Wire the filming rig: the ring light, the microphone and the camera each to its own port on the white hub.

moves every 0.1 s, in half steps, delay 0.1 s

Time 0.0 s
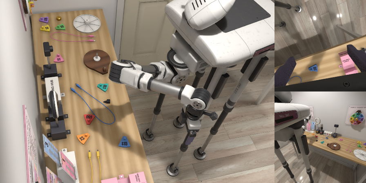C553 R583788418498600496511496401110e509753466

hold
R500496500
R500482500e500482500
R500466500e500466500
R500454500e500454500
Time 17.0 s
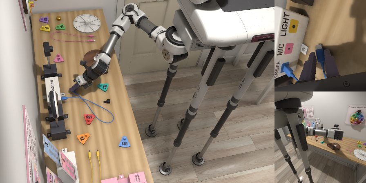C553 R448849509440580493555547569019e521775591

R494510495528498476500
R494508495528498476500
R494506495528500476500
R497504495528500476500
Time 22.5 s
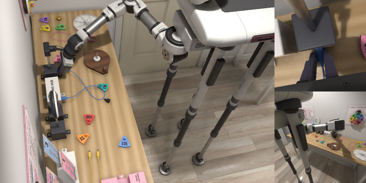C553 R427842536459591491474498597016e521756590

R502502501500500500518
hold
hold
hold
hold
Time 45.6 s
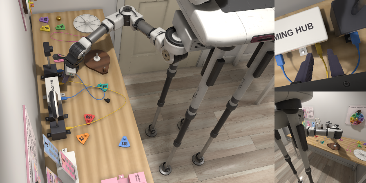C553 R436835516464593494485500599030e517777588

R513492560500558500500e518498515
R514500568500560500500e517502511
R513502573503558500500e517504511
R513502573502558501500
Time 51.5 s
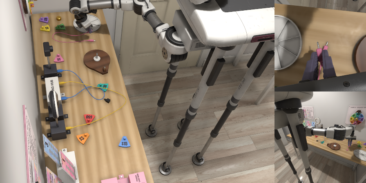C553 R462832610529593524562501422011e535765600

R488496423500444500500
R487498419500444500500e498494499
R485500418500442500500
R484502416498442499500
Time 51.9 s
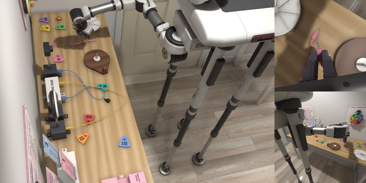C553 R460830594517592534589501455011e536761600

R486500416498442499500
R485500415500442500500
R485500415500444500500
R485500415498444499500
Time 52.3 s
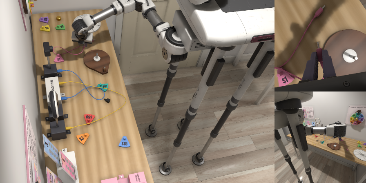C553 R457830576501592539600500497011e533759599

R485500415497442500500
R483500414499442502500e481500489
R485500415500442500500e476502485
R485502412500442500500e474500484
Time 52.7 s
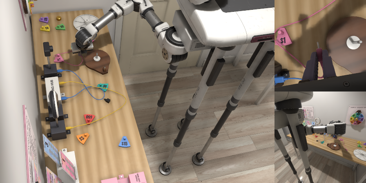C553 R454830557485592535592500538011e529758596

R485500412500442500500e474498484
R486500410497442500500e474502484
R487500412497442500500e476506485
R487500412500442500500
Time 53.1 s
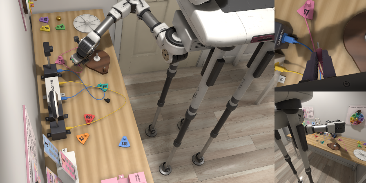C553 R451830538472592526567500574011e523758593

R487502409500442500500
R487504412500444500500
R488510417497444500500
R490518424497442500500
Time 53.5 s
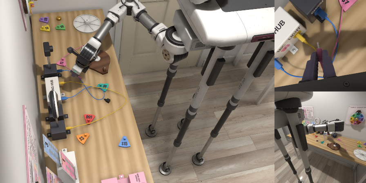C553 R449830519464592512531499595011e517758588

R489532439500444500500
R490542453500448500500
R493544468497456500500
R495538481497468500500
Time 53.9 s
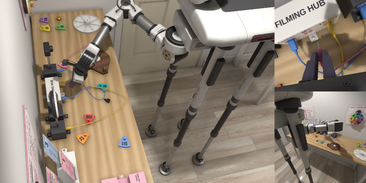C553 R447837505462592497490500599011e513762584

R496522492500482500500
R498510496
R500504500
hold
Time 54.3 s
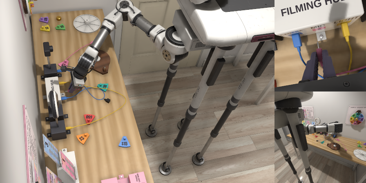C553 R446842502463592490474500597011e512765584

hold
hold
R486500504e498508499
R474502510
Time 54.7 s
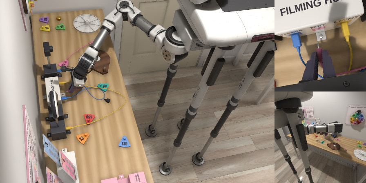C553 R446842502463592490474500597011e512765584

R471502507
R476498498
R481498495
R485500496
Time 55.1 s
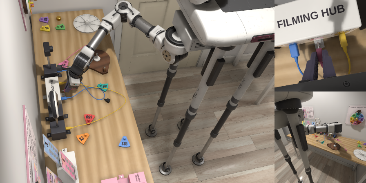C553 R440842503463593490475500597011e511766583

R485500496
R483500496
R474500494
R474502494
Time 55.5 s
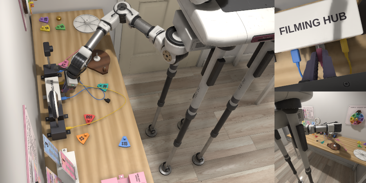C553 R438842502464593490474500597011e509766581

R474502494
R470502493
hold
hold
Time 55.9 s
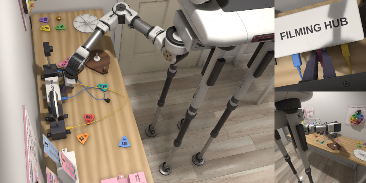C553 R436842502465593491475500597011e507766579

hold
R487502497
R496502499
R500502500
R503502500
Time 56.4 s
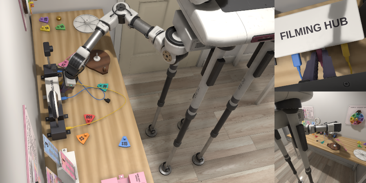C553 R436842502464593491475500597011e508766580

hold
R503500500
hold
hold
R500500500500500500500
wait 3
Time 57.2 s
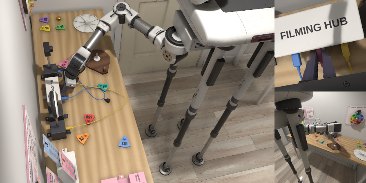C553 R436842502463592490475500597011e508766580

R502500501500500500519
hold
hold
hold
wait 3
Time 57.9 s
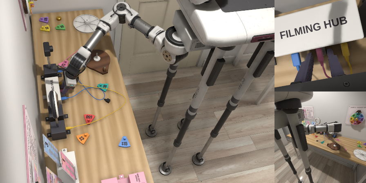C553 R436842502463592490475500597030e509766580

hold
R515468504500508500500
R528440513500518500500
R530446535500536500500
R523474560500552500500
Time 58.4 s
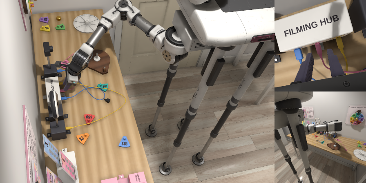C553 R440834504462592494484500599030e510762582

R517494577500558500500
R518502585500558500500e528498523
R519504586500558500500e529502524
R518504588502560501500e529502524
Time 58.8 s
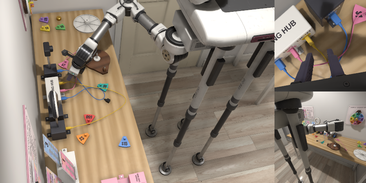C553 R444833521462592510526501597030e516759587

R520504589503560500500
R521506588501558498500
R522504586500558500500
R522504586502558501500
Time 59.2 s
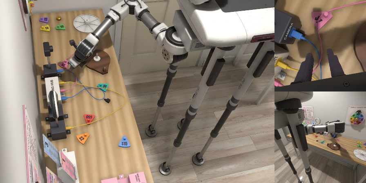C553 R448834540470592525565500576030e522759592

R522504586503558500500
R521504585501558498500e521510515
R521504585500560500500
R522506583502560501500
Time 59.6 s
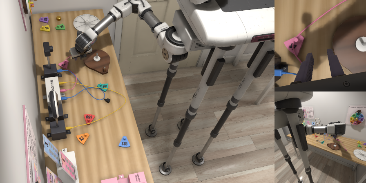C553 R452835558483592536591500542030e527760596

R522504583503558500500
R523504582501558498500
R523504582500558500500
R523504582502558501500
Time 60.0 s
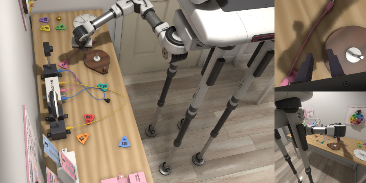C553 R456836576501592540600500499030e532761598

R522504580503558500500e516514508
R522504578501558498500e511520506
R520506573500556500500
R520508566500552500500
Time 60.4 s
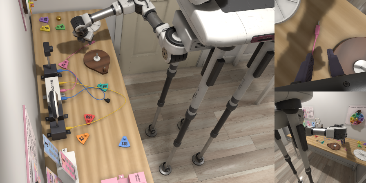C553 R461837593517591537590500457030e535765600

R519518549501544498500
R514522533503534500500
R507514516503520500500
R503504505
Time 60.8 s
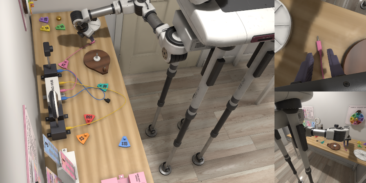C553 R464840603528591530573500432030e536768601

hold
hold
R505520507
R510536513499502502500
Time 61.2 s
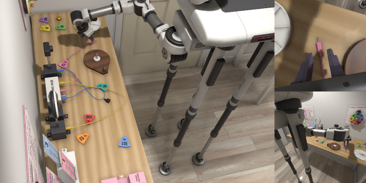C553 R464841603528591530573500431030e536768601

R511542515
R510534513
R508528509
R506522508
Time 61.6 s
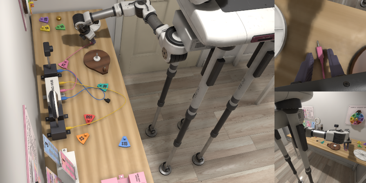C553 R467849606528591529572500430030e537772601

hold
R502504501
R500500500500500500470
hold
hold
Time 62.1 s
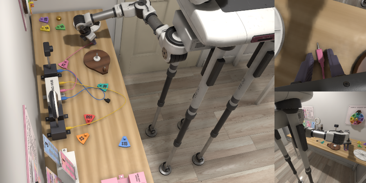C553 R467851607528591530572500430030e538773601

hold
hold
hold
hold
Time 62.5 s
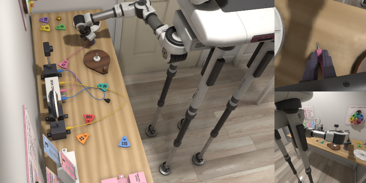C553 R467851607528591530572500430011e538773601

hold
R497460497500488500500
R494420498500474500500
R493390496500464500500
R491378495498460499500e522436505
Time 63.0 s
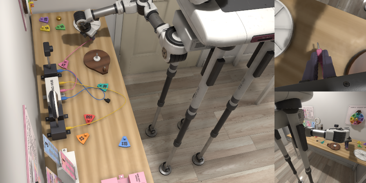C553 R467840607524591533580501440011e539768602

R487372494498458499500
R482374490500456500500
R469378477500452500500
R454390462500450500500
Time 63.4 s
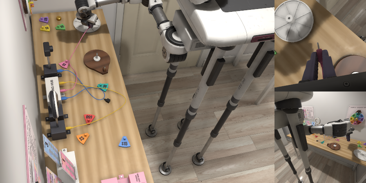C553 R463813605512591539595500469011e544753603

R433420440500450500500
R419452422500450500500
R419478404500452500500
R432494391500452500500
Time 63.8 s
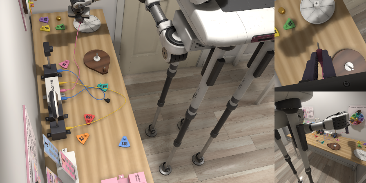C553 R449798590498591541600500506011e538744598

R453500381500454500500
R474500375499454502500e463506479
R493502370499456502500
R507502369498456499500
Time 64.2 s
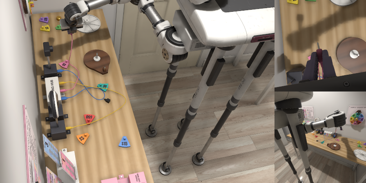C553 R441797564484591538592500539011e527743592

R516500371498458499500
R519500370498458499500
R517500369500458500500
R517502369500458500500
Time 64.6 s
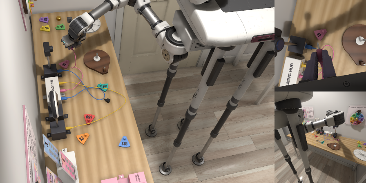C553 R445797536473591531575500566011e522742587

R519502370498458499500
R519502370498458499500e452506455
R519510370498456499500
R518524372500454500500
